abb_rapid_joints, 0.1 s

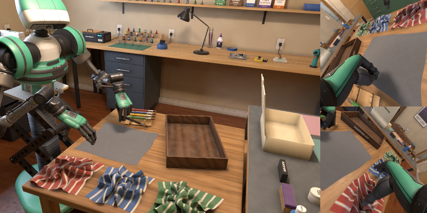R joints 11 33 12 124 46 -89 -7, 464 -298 871, 0 1 -100, 94 35 1, 96, tips 15 -12 123, 21 106 124, 4 106 125, -13 107 122, -28 104 102. L joints 34 24 -38 112 33 -77 7, 484 26 811, -1 -1 -100, -76 65 0, 0, tips 15 -42 124, 24 -49 125, 6 -49 125, -10 -40 60, -21 -40 55. Torso joints 216. Base. Camera 1040 -1003 1425, -29 86 -42, 94 34 4
T_ROB_R: MoveAbsJ [11.2,33.2,11.8,123.5,46.3,-88.9,-6.9], vmax, fine, tool0;
T_ROB_R: g_MoveTo 96.0;
T_ROB_R: Set_thumb [14.9,-12.0,123.1];
T_ROB_R: Set_index [21.1,105.6,124.2];
T_ROB_R: Set_middle [3.9,106.3,125.3];
T_ROB_R: Set_ring [-12.5,106.7,121.6];
T_ROB_R: Set_little [-28.2,104.4,102.2];
T_ROB_L: MoveAbsJ [34.2,23.7,-37.9,111.7,33.2,-77.4,6.7], vmax, fine, tool0;
T_ROB_L: g_MoveTo 0.0;
T_ROB_L: Set_thumb [15.2,-42.2,123.7];
T_ROB_L: Set_index [24.2,-49.1,125.3];
T_ROB_L: Set_middle [6.4,-48.8,125.1];
T_ROB_L: Set_ring [-9.6,-39.7,60.3];
T_ROB_L: Set_little [-20.8,-39.9,54.5];
Set_torso [216.0];
Set_base [0.0,0.0,0.0];

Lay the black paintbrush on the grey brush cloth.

T_ROB_L: MoveAbsJ [32.8,19.8,-40.8,113.7,23.0,-80.6,17.2], vmax, fine, tool0;
T_ROB_L: Set_thumb [16.9,-54.0,119.4];
T_ROB_L: Set_index [22.2,-42.9,122.5];
T_ROB_L: Set_middle [5.7,-43.5,122.7];
T_ROB_L: Set_ring [-9.7,-39.7,58.1];
T_ROB_L: Set_little [-20.8,-39.9,52.5];
Set_base [0.0,0.1,0.0];
